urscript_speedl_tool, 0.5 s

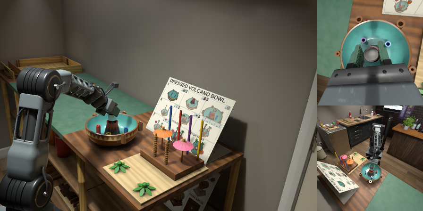R -186 520 1195, 39 67 63, 85 0 -53, 39. Base. Camera 668, 2 37 93, 100 -6 0

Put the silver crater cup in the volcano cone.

speedl(in_tool([-0.013, 0.000, 0.012, 0.00, 0.00, 0.00]), a=5)
rq_move(177)
set_base([0.000, 0.000, 0.000])
